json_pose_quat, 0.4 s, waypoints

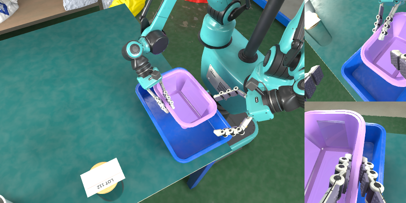R 447 79 165, -22 74 -64, 96 7 -25, 14. L 374 240 297, 63 -44 -64, -58 -81 -2, 116. Camera 708 452 921, -24 -47 -85, -89 46 0
{"right": {"position": [0.447, 0.079, 0.165], "rotation": [0.379, -0.655, -0.625, -0.193], "gripper": 0.014}, "left": {"position": [0.374, 0.240, 0.297], "rotation": [0.120, 0.859, -0.283, 0.408], "gripper": 0.116}}

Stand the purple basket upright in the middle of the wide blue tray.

{"right": {"position": [0.445, 0.079, 0.098], "rotation": [0.376, -0.652, -0.629, -0.193], "gripper": 0.000}, "left": {"rotation": [0.120, 0.859, -0.283, 0.409]}}
